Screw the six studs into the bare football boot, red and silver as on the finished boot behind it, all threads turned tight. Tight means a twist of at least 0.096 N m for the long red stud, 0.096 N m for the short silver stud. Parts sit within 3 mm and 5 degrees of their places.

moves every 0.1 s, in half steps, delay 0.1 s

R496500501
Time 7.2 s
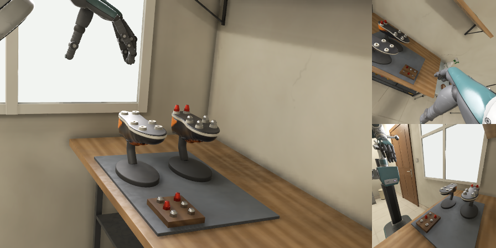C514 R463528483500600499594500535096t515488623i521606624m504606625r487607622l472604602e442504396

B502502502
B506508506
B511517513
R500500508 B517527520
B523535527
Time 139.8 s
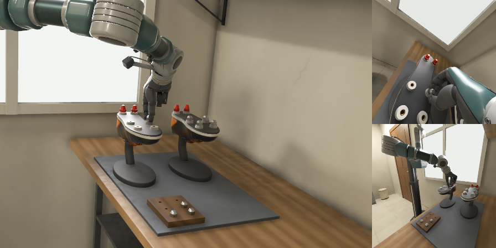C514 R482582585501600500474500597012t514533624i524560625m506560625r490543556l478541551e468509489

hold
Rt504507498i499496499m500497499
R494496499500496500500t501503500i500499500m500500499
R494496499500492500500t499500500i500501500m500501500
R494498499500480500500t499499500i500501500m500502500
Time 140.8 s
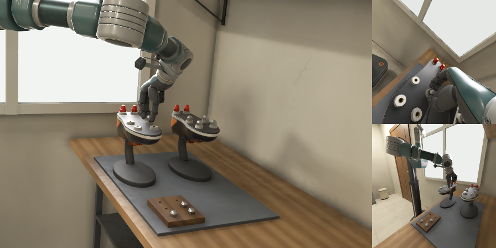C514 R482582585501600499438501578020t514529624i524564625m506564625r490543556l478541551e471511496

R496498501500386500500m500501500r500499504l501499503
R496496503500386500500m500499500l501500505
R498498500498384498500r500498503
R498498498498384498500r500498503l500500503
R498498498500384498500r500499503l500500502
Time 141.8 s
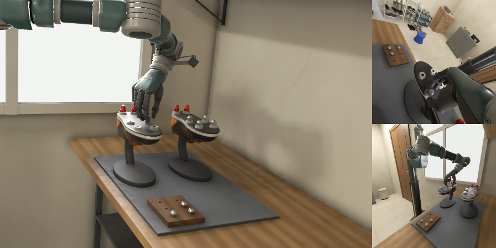C514 R482582585500600501460501409026t514526624i524567625m506567625r490540565l479539559e475508535

R498498500500386498500e499472494
R498498500500386498500
R498498498500386500500
R496498499500386500500
R498498500500386500500
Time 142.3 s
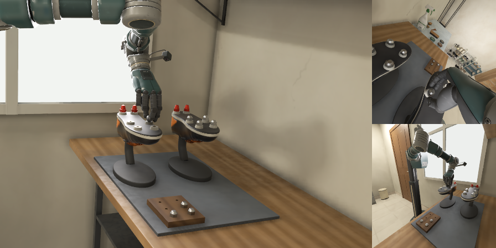C514 R482582585499600500559501419026t514526624i524567625m506567625r490540566l479539559e475502532

R496500501500386498500
R496500501500386498500e495508399
R496498501500386500500
R498498498500386500500e477532372
R498498498502388500500
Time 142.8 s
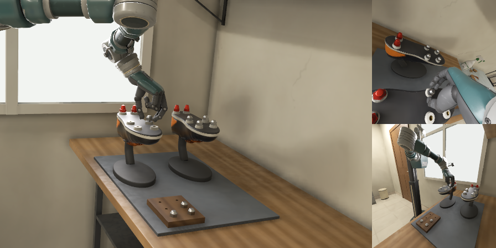C514 R482582585499600499600501509026t514526624i524567625m506567625r490540566l479539559e474501509

R500498498502400500500e468530398
R500498502502414500500
R500500502502438500500
R500498502502458500500
R500498500502480500500
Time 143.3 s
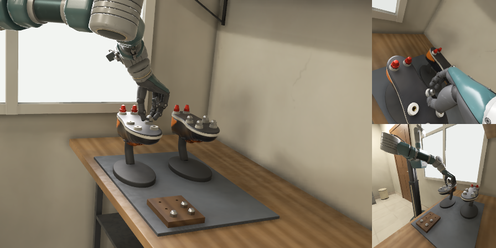C514 R482582585500600499560501580026t514526624i524567625m506567625r490540566l479539559e468506488

R500498498502494500500
hold
hold
Rt501502500i500497500m500497500
Rt501504500i500495500m500495500
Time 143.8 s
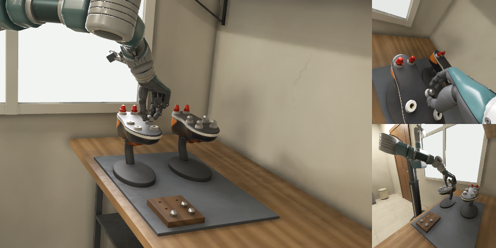C514 R482582585500600500552500585026t514526624i524567625m506567625r490540566l479539559e467507486

Ri500495500m500495500
R496500499500502500500t500504500i500495500m500495500
R496500499500506500500t500503500i500495500m500495500
R496500499498510500500t500503501i500499500m500499500
R496500499498518500500t500499500i500498499m500498499
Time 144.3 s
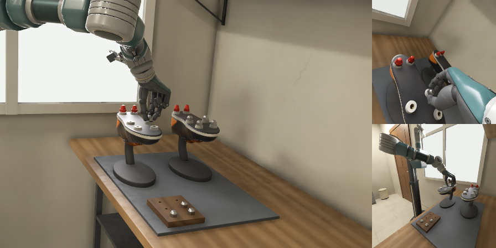C514 R482582585500600500555500584015t515531624i524561626m506561626r490540566l479539559e467507486

R496500499500532500500t500504498i499496498m500496498
R496500501500552500500t501509497i499493498m500494497r500500497l500500498
R496500501500572500500t501512497i498492498m500493497l501500497
R496500501500590500500r500500497e526496572
R496500501500602500500t502510497r500500497l501501497
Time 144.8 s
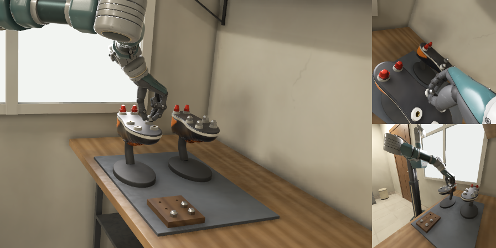C514 R482582585500600500586500551012t514533624i524560626m506560625r490540563l479539557e470507492

R498500500498606500500
R498500500498608500500r500500497l500501498
R498500498498608500500r500501497l500500498e513504599
R496500499498608500500
R496500499498608500500t502511497r500501498l500501498e502502583
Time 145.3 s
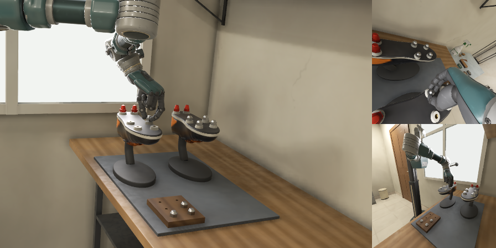C514 R482582585500600501591501460012t515532624i523559626m506559625r490540559l479540554e476507517

R496500499498608500500e498484572
R496500499500608500500e494470564
R498498498500608500500i499493498r500501499l500501499e493482550
R498500498500606500500
R498500498500606500500
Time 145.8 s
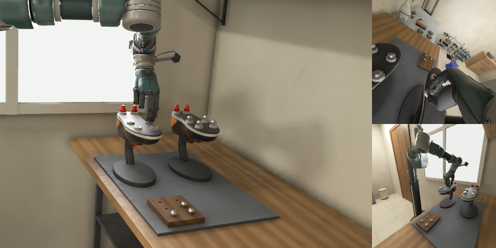C514 R482582585500600500518500402012t515532624i524559626m506558625r490542557l478542552e475504535

R498500498500608500500i499494498m500496499r499501499
R498500498500608500500
R498500498502606500500e502514479
R498500498502606500500
R498500498502608500500
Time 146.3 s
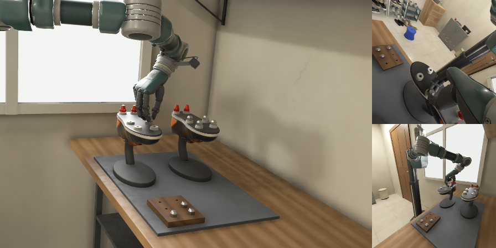C514 R482582585500600500429500429012t514532624i524559625m507558625r490542556l478542551e475509534

R498500498502608500500
R498500498502608500500
R498500498502606500500
R498500498502606500500
R498500498502608500500
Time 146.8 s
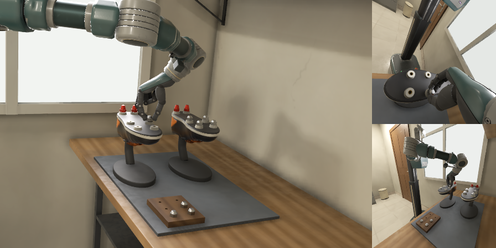C514 R482582585500600500402500518012t514532624i524559625m507559625r490542556l478542551e476512517

R497500496502608500500
R497500496502606498500t504512497m499495498
R498500498502594498500
R496498499502576498500
R496500499502554498500
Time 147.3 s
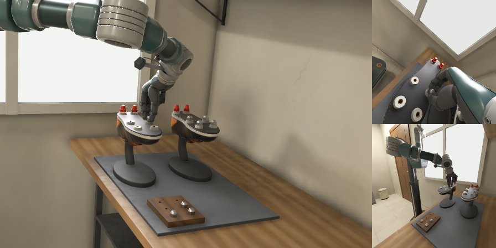C514 R482582585499600499454501589012t515533624i524560626m506559626r490542556l478542551e470511494

R496500499502534498500
R496498499502516498500
hold
hold
R496500499500498500500t502508498i499494498m500496498
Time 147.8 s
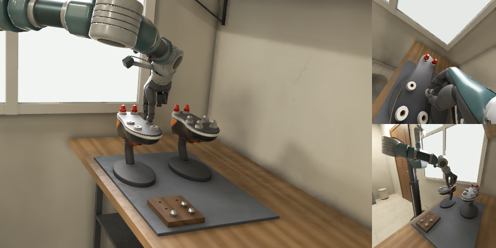C514 R482582585500600500475500597012t515533624i524560626m506559626r490542556l478542551e468510488

R496500499500492500500t501503499i500498499m500499499
R496500499500480498500t500499500i500501500m500501500
R496500499500466498500t500499500i500501500m500501500
R496500501500442500500t500498500i500502500m500502500e518502541
R496500501500420500500t500497500i500502500m500502500
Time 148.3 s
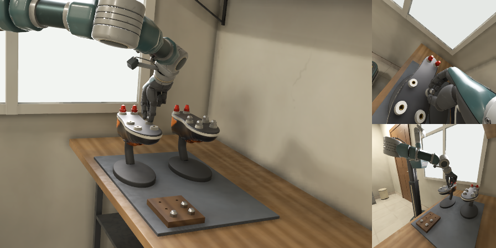C514 R482582585500600500457500590015t515532624i524562626m506561626r490542556l478542551e469511490

R496500501500402500500t500495500i499506500m500507500r500499501l500499501
R496500501500390498500i499505500m500507500r501497503l500500503
R496498501500384498500t500498500m501505499r500498506l500499504
R496498501498384498500i500500499m501501500l501497504e514500603
R498498500498386498500r500500503l501498504
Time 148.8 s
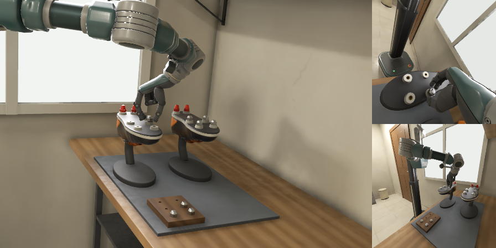C514 R482582585500600501402500519026t515527624i523568626m506568625r490540561l478541555e475513511

R498496500498386498500m500499500r500500502
R498498498500384498500r500500502
R498498500500384498500r500500502l500500502e498488565
R498498500500384498500r500500502e495474556
R498498500500384498500r500500502e494462544
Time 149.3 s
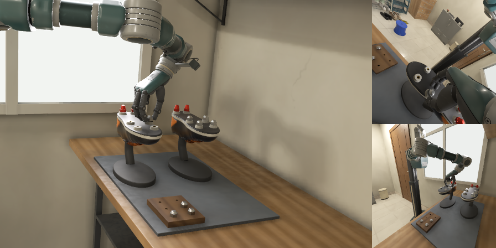C514 R482582585499600501433500425025t515527624i524567625m506567625r490540564l478539559e476511531

R500498498500384498500
R500498500500386498500
R498500500500386498500l501500500e499474494
R498498500500386498500
R496498499500386498500
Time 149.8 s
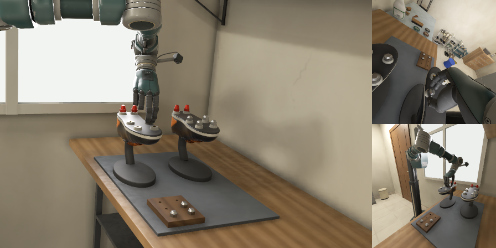C514 R482582585499600501531501405025t515527624i524567625m506567625r490540566l479539559e475503536

R496498499500386500500
R496498501500386500500
R498498500500386498500e499500413
R496500501500386498500e496522395
R496498501500386500500e488528376
